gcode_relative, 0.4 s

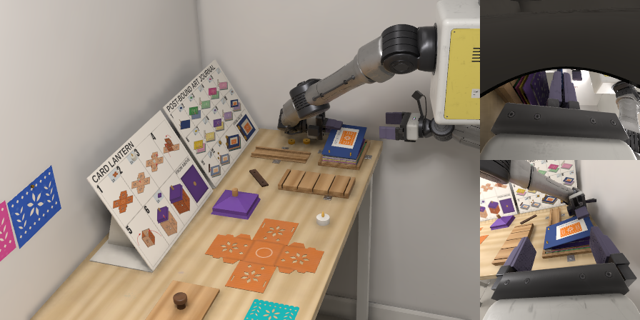R 323 251 950, 21 97 -6, 98 -21 0, 94. L 432 405 890, -20 -98 -3, -23 1 97, 2. Base. Camera -1720 342 1937, 86 16 -47, 15 -99 -6

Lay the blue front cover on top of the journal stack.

T2 G91 G1 X-0.1 Y-0.2 Z-2.0 A0.0 B0.0 C0.0 S42.0
